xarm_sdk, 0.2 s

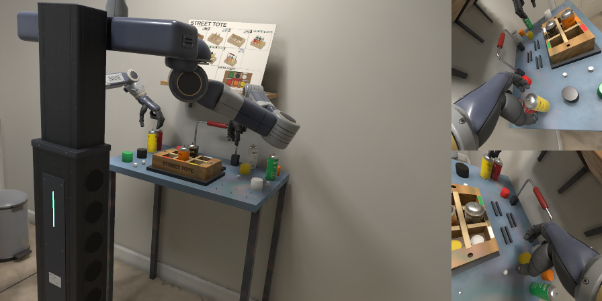R 540 -175 155, 0 0 -100, 76 65 0, 59, tips 15 10 124, 24 84 125, 6 84 125, -10 40 66, -21 40 59. L 569 274 135, 0 0 -100, -35 94 0, 60, tips 15 -9 124, 24 -84 125, 7 -84 125, -10 -40 66, -22 -39 60. Base. Camera -727 -706 460, 88 39 -25, 43 -90 11
right.set_servo_cartesian([539.6, -174.6, 154.5, 179.9, 0.0, 130.4])
right.set_gripper_position(527)
right.move_thumb(14.8, 9.5, 124.4)
right.move_index(24.0, 83.9, 125.3)
right.move_middle(6.3, 84.1, 125.2)
right.move_ring(-10.1, 40.4, 65.8)
right.move_little(-21.2, 39.5, 59.0)
left.set_servo_cartesian([569.2, 274.0, 135.0, -179.9, 0.1, -159.8])
left.set_gripper_position(534)
left.move_thumb(14.9, -8.9, 124.3)
left.move_index(24.0, -84.2, 125.3)
left.move_middle(6.6, -84.4, 125.1)
left.move_ring(-9.7, -40.1, 65.8)
left.move_little(-21.6, -38.7, 59.7)
base.move(0.0, 0.0, 0.0)

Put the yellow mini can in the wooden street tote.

right.set_servo_cartesian([559.2, -223.5, 155.4, 179.9, 0.1, 130.4])
right.move_thumb(14.8, 9.3, 124.4)
right.move_index(24.0, 84.1, 125.3)
right.move_middle(6.2, 84.2, 125.2)
right.move_ring(-10.1, 40.3, 65.0)
right.move_little(-20.9, 39.6, 59.1)
left.set_servo_cartesian([569.1, 273.9, 134.6, -179.9, 0.0, -159.8])
left.move_thumb(15.2, -9.3, 124.3)
left.move_index(23.9, -84.6, 125.2)
left.move_middle(6.4, -84.2, 125.1)
left.move_ring(-9.8, -40.0, 65.7)
left.move_little(-21.2, -39.2, 59.3)
base.move(0.1, 0.0, 0.0)
